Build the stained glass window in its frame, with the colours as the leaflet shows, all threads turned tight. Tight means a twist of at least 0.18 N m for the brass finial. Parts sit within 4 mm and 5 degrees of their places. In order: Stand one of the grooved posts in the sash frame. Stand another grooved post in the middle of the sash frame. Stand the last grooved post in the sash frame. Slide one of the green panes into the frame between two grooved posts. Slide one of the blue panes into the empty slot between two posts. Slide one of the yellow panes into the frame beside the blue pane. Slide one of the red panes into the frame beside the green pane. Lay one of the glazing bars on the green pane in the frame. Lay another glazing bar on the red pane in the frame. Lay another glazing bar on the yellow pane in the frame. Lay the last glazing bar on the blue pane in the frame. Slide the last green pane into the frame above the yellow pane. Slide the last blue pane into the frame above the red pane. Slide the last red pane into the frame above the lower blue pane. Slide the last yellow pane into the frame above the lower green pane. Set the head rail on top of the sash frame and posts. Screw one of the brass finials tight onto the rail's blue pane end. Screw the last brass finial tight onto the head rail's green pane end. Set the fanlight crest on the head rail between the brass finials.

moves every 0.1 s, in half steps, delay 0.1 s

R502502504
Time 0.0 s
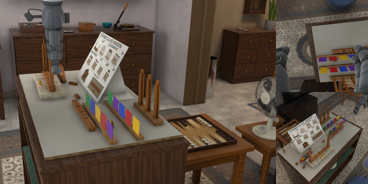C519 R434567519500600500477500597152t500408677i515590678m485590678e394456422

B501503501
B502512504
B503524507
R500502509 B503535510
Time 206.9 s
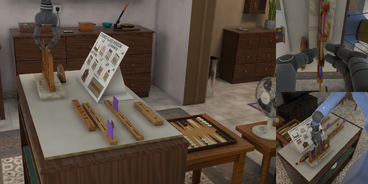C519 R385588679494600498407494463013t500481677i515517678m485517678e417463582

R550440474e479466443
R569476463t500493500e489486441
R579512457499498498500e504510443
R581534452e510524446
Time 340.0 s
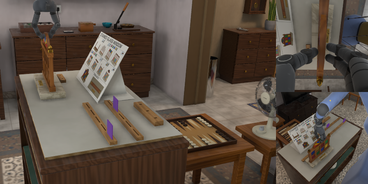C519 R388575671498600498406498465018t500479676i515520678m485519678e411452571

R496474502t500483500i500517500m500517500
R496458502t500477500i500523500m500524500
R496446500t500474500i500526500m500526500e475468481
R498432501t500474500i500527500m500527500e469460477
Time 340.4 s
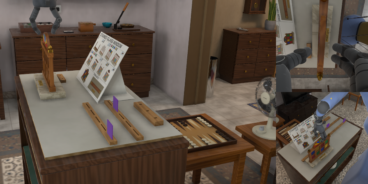C519 R388567671498600499406498465057t500459677i515538679m485539678e409450569

R496424502t500474500i500527500m500527500e469460477
R496430502t500473500i500527500m500526500e471466481
R496444502t500473500i500527499m500524500e475472485
R496460502t500482501i500521499m500518500e481480489
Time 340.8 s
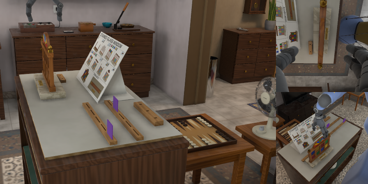C519 R388552671498600499406498465125t500425677i515573679m485573679e403441565

R497474504t500489500i500513499m500511500e488486493
R497488504t500495499m500507499
Rt500497499
hold
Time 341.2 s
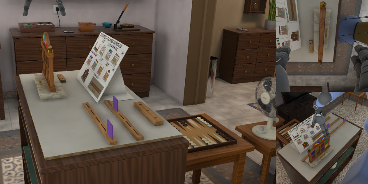C519 R388547672498600499406498465152t500409677i515591678m485589678e400438564

hold
Rm500501500
hold
hold
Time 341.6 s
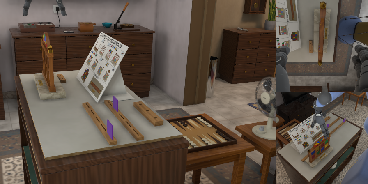C519 R388547672498600498406498465152t500408677i515591678m485590678e400438564

hold
hold
hold
hold
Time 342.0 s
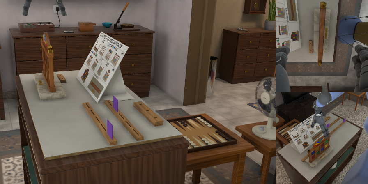C519 R388547672498600498406498465152t500408677i515591678m485591678e400438564

done
